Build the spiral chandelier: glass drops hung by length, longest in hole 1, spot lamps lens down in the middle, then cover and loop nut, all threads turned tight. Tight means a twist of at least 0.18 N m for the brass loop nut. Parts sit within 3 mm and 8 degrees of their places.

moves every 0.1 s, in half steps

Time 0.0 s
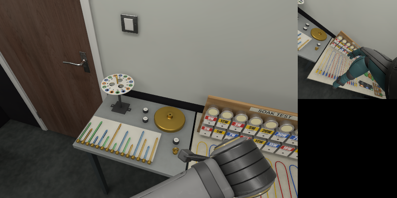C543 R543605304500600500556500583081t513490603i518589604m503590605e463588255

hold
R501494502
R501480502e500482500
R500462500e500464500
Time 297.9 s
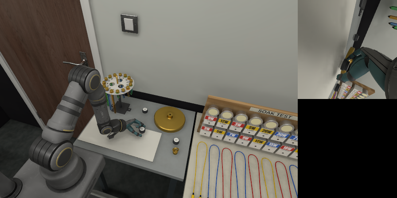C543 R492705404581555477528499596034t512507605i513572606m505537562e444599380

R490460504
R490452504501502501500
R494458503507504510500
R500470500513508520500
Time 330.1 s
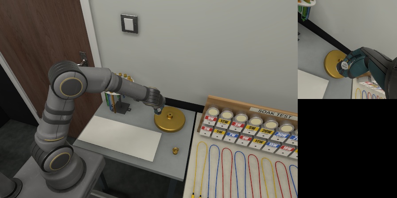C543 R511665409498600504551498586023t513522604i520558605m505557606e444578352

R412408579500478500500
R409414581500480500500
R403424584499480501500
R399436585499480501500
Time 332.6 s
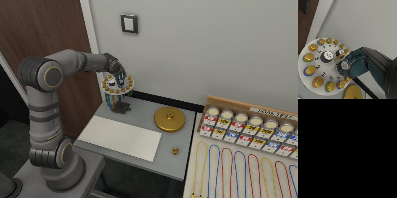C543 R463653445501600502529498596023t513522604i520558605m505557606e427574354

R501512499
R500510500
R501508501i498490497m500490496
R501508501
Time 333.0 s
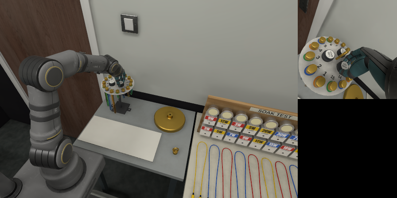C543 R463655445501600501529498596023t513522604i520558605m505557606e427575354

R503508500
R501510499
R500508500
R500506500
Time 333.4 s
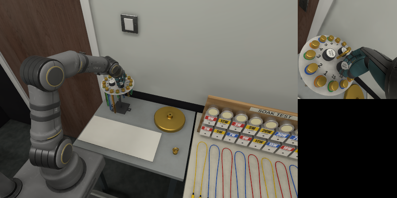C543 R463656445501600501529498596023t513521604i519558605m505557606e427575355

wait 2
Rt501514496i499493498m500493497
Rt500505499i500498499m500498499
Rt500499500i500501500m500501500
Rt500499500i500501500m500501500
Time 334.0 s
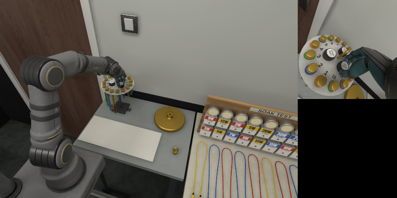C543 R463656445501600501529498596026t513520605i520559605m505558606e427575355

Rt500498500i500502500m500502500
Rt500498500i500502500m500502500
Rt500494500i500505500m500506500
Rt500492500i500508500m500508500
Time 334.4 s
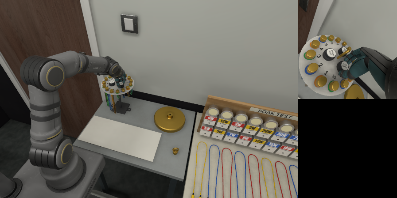C543 R463656445501600501529498596034t513516605i520563605m505562606e427575355

Ri500505500
Ri500503500
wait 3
R500498500
R500494500
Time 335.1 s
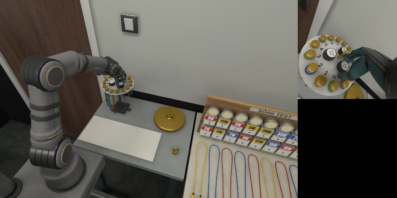C543 R463656445501600501529498596044t512511605i520567605m505567606e427575355

R500486500
R506476500
R527466500500502503500
R554460496500506503500
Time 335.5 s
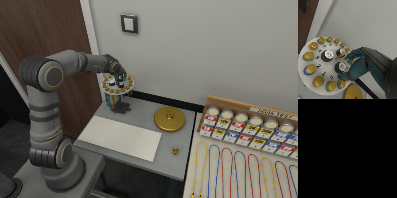C543 R464653445500600501529498596044t512511605i520567605m505567606e427575354

R579466495500508503500
R597480490500508503500
R612506483500510503500
R625528477500512503500
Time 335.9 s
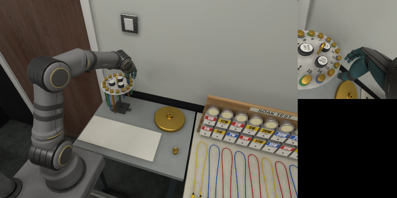C543 R477648444499600501534499594044t512511605i520567605m505567606e432576356

R629552471500514503500e552532539
R626568468499514501500e559538538
R619580464499514501500e564542534
R615586462499514499500
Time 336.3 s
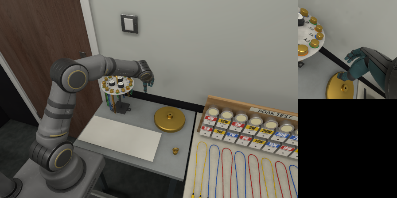C543 R502660438497600501542501591044t512511605i520567605m505568606e443583363

R611590460499512499500
R609590459499512499500
R611588458499512499500
R608584460500512497500
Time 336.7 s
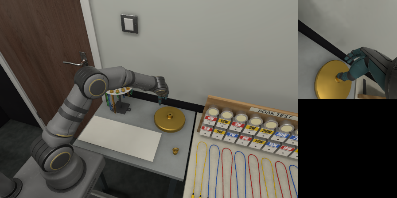C543 R519674432497600500548502588044t512511605i520567605m505568606e456593366

R583570469500510494500
R555554479
R524530491
R509516498500502497500
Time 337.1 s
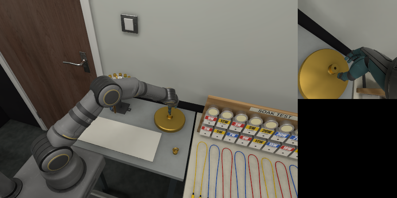C543 R534686426499600500553501585044t512511605i520567605m505568606e464602367

hold
R500502500
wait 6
R499500501
hold
hold
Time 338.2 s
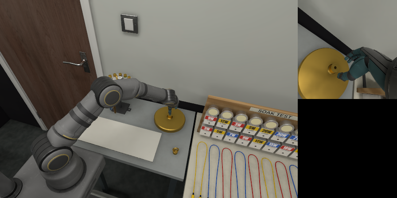C543 R534687426500600500553500585044t512511605i520567605m505568606e465602367

R493512504
R487524507
R486538505
R490544504
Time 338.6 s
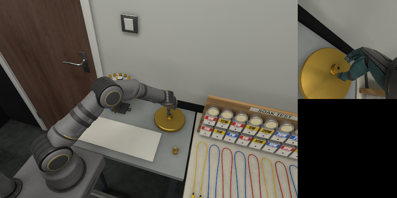C543 R532691427500600500553500585044t512511605i520567605m505568606e465603367

R496544501
R499538501
R500528500
R500518500
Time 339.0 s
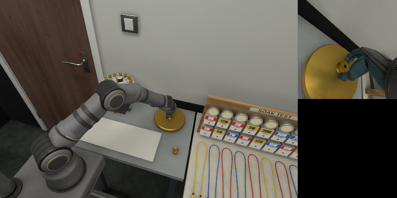C543 R532698427500600500553500585044t512511605i520567605m505568606e467606367

hold
hold
R500500500
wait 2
Rt500506500i500495500m500495500
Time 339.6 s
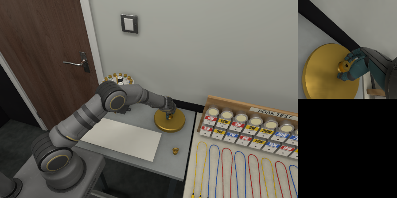C543 R532699427500600500553500585044t512511605i520567605m505567606e468607367

hold
Rt500506500i500495500m500495500
Rt500505500i500495500m500494500
Rt500504500i500496500m500494500
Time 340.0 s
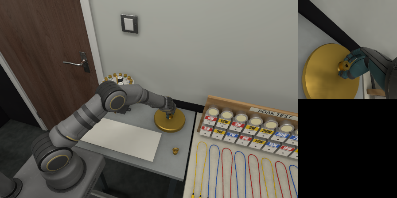C543 R532699427500600500553500585030t513518605i520561605m505560606e468607367

Rt500504500i500495500m500494500
Rt500504500i500496500m500494500
Rt500500499i500495500m500500499
Rt501508498i500497499m500496498
Rt502524492i499491497m500489495
Rt504535486i498486495m499483493
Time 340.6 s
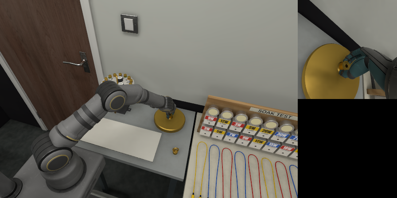C543 R532699427500600500553500585023t513521604i520556605m505557605e468607367

Rt503528490i498488496m499486494
Rm499485494
hold
hold
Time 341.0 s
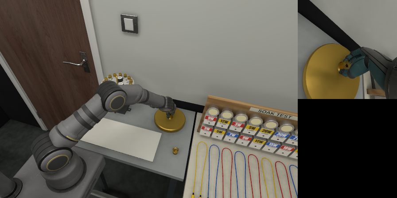C543 R532699427500600500553500585022t513522604i520556605m504557605e468607367

R500492500
R500486500
R500474500
R500464500
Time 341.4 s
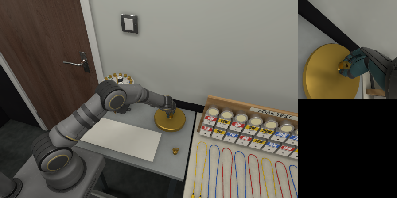C543 R532698427500600500553500585021t514522604i520556605m504556605e467606367

R494442503500496500500t501528489i498487496m501485494
R488426505501492501500t502532486i498485495m501483493
R479412506500490503500t502535483i498483494m500481491
R468406510500490503500t503536482
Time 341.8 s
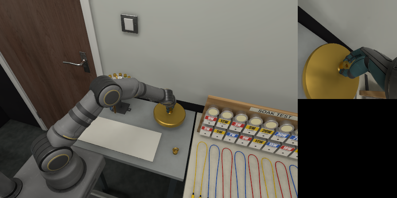C543 R530686428499600500550500586021t513522604i520556605m506557605e463600366

R455392517499490501500
R444382522499488501500m499480490
R435376524501488501500
R427378527501488501500
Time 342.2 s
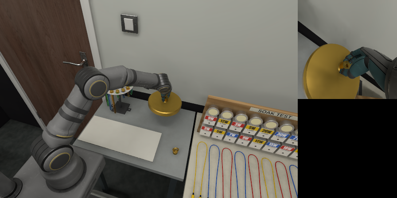C543 R521666431499600500544501590020t513523604i520556605m503557605e454589364

R420382528501488501500
R412388532501488501500
R405396533501490501500
R400404536501490501500
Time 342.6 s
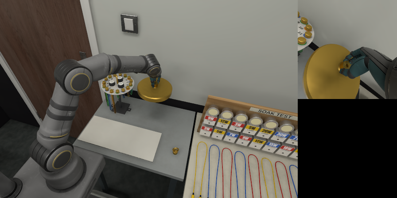C543 R506646437498600501538500593020t513523604i520556605m502557605e443581360

R390418537500490500500
R382430538500490500500t502534483i498482494m502479490
R373446539500492500500
R370458539500494500500
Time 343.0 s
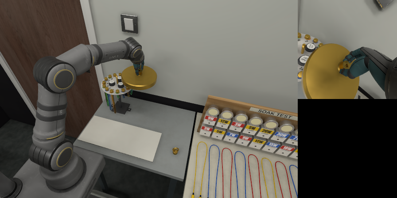C543 R485633443498600501532500595021t512523604i521555605m508557606e433576355

R365476540500494500500i497484494m496480491
R368490537499496499500t507536482i496486494
R396504528499496499500
R430512518t510535483m497478489
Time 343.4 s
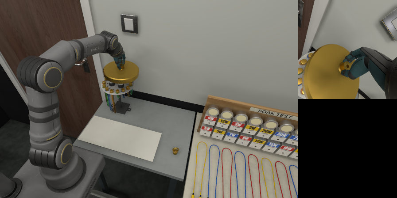C543 R462631450499600500530500595020t508523604i520554605m506558606e427574352

R466512510
R486508505500500500500
hold
R501500499
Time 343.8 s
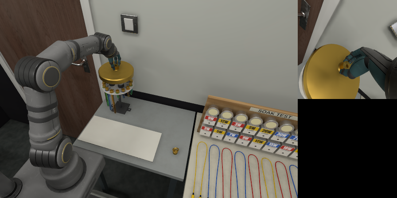C543 R457633451500600500529500596020t513523604i519555605m504556605e426574353

R501500499
hold
hold
R500510500
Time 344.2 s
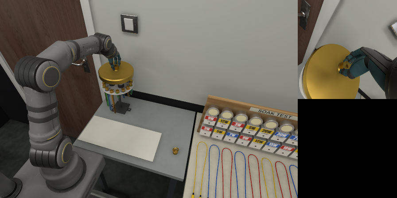C543 R457633451500600500529500596020t513522604i519555605m504556605e426574353

R497522500
R497534500
R499538501
R501536501
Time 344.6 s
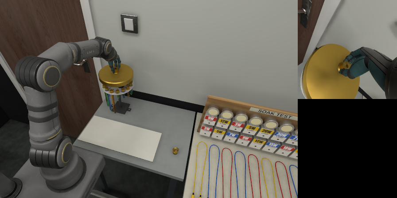C543 R456638451500600500529500596020t514523604i519555605m504556605e426574353

R501534499
R501530499
R501528499
R500526500
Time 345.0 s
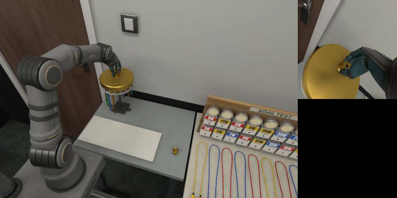C543 R456644451500600500529500596020t514522604i519555605m504556605e426575355

R500526500t502536483i499484494m500481491
R500522500
R503518500e493504510
R503512500m502480490e493502507
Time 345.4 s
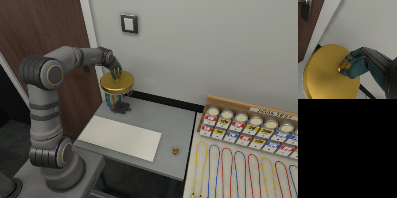C543 R456649451500600500529500596020t513523604i521554605m502556605e426575356

R500508500
R501504499
hold
hold
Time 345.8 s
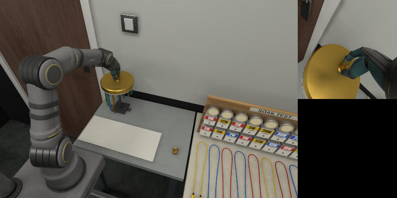C543 R456650451500600500529500596020t510523604i521553604m511557605e425575357

R500502500t503520494i498493498m496489496
Rt501500500i500501500m500499500
Rt501499500m501501500
Rt501499500i500502500m501501500
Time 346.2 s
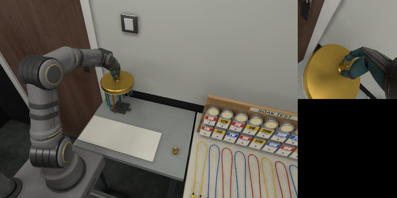C543 R456650451500600500529500596023t509521604i522554604m510559606e425575357

Rt501499500i500502500m501501500
Rt501498500i500503500m500502500
R503500500t502491499i500509500m499507499
Rt502491500i499510501m497509499
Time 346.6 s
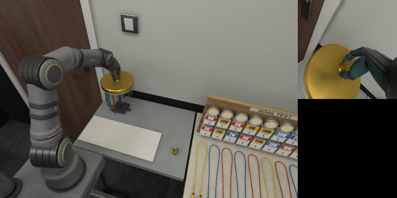C543 R456650451500600500529500596030t510517604i522559604m511562605e425575357

Rt502494501m497505500
Rm496501500
Rt501500500i499501500
hold
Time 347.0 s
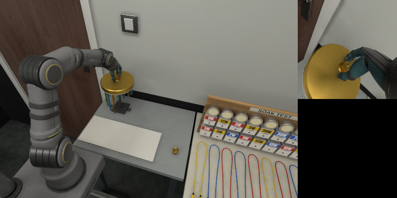C543 R456650451500600500529500596042t512512604i520566605m506567605e425575357

hold
R500496500
R500490500
R500480500
R503462500500498500500
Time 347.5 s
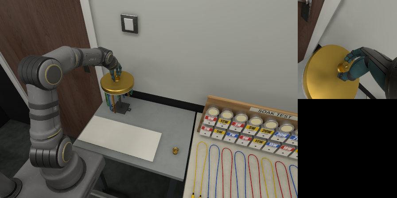C543 R456648451500600500529500596042t512512604i520566605m506567605e425575357

R507440499499494501500
R521428494500490503500
R540430485498486504500
R569458472497486506500
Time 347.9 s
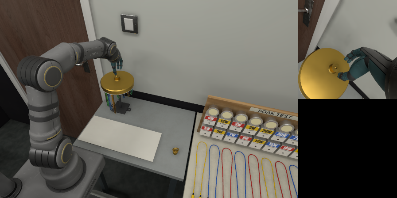C543 R461636450498600500523501597042t512512604i520566605m506567605e426574354

R595496458496486504500
R610536448496486504500
R611560441497488503500
R606572435496492501500
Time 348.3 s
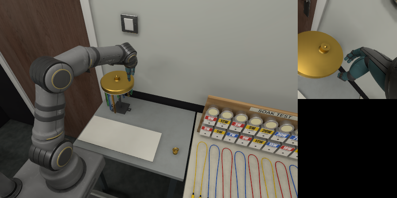C543 R479643440496600497515504599042t512512604i520566605m506567605e433576355

R600578432497494500500
R596578427497494500500
R595578423497494500500
R591574419
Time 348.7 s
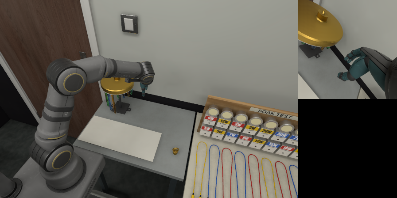C543 R497656427496600495512506599042t512512604i520566605m506567605e442579356

R587572414496496498500
R586570410497496497500
R584568406497496497500
R583564401499496499500
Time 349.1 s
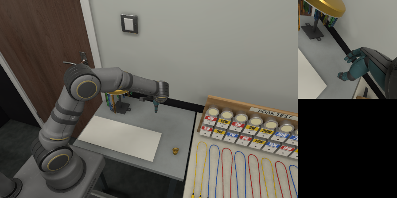C543 R512669411497600494509507599042t512512604i520566605m506567605e452583355

R580560398499496499500
R578558395501496499500
R574556391501494499500
R569554389503494497500
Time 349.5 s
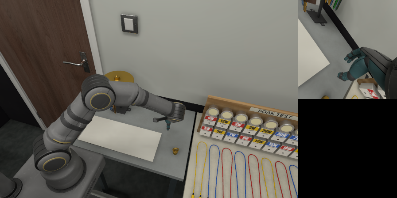C543 R526680392498600494506506600042t512512604i520566605m506567605e463589351

R569552389504492496500
R561546400506492497500
R545536425509490498500e542544472
R526524454507492499500
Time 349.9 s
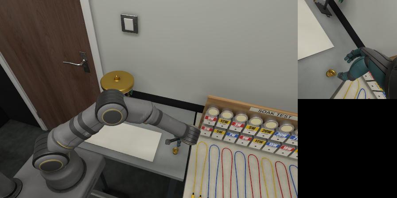C543 R536687375499600498501502600042t512512604i520566605m506567605e473597345

R511512479504494499500
hold
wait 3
R501500501
hold
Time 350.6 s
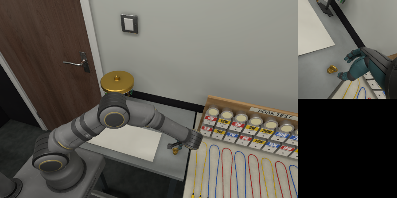C543 R537688374500600500499500600042t512512604i520566605m506567605e474600344

hold
hold
R493514501t500503500i500497500m500497500
R489530500t501505500m500498500
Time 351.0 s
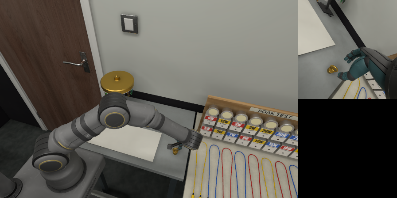C543 R536690374500600500499500600040t512513604i520565605m506565605e475600344

R487546498t501518497i499491499m499492498
R492552500t500504500i500498500m500498500
R496556501t500497500i500502500
R499556501t500492501m500503501
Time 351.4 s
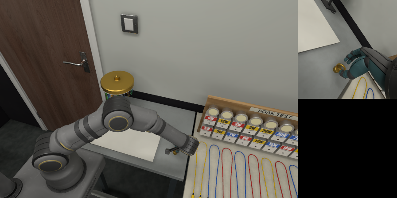C543 R535699373500600500499500600031t513518604i520562605m506562605e477603344

R500550500i500502500
R500540500501500499500
R501528501
R499520501
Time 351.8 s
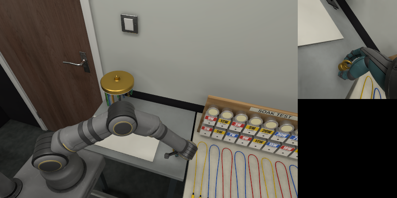C543 R535706373500600500499500600036t513515604i520564605m505564605e479608343

R499510501
hold
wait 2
Rt500505500i500496500m500495500
hold
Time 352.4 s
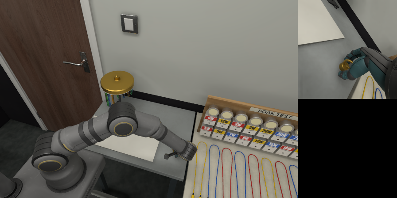C543 R535707373500600500499500600034t513516604i520563605m505563605e480609343

Ri500496500m500495500
Rt500504500i500496500m500495500
Ri500496500m500495500
Rt500503500i500496500m500495500
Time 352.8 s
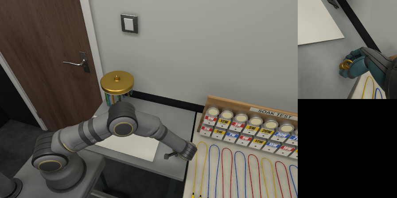C543 R535707373500600500499500600024t513521604i520558605m505557605e480609343

Rt500503500i500496500m500495500
Rt500501500i500496500m500498500
Rt499500500i500499500
Rt500508498i500497499m500497498
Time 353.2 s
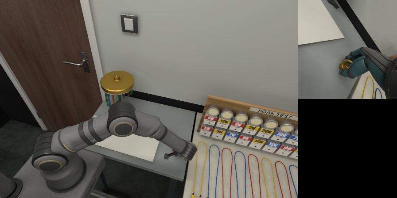C543 R535707373500600500499500600020t513521605i520554605m505553605e480609343

Rt501517495i499494498m500493497
Rt502522493i499491497m500490496
hold
Rt502520493i498489497m499490496
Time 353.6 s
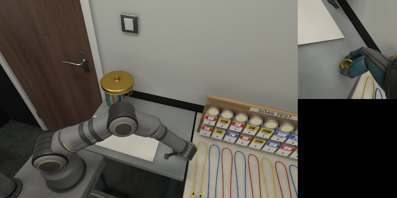C543 R535707373500600500499500600016t513524604i520554605m506552605e480609343

hold
hold
Rt503520493
hold
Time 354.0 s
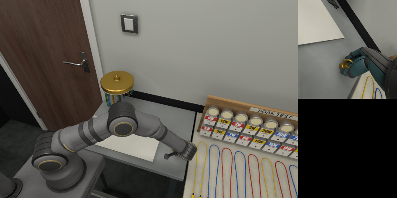C543 R535707373500600500499500600016t513524604i520554605m505552605e480609343

hold
Rt502520493
Rt501520493
Rt500520493
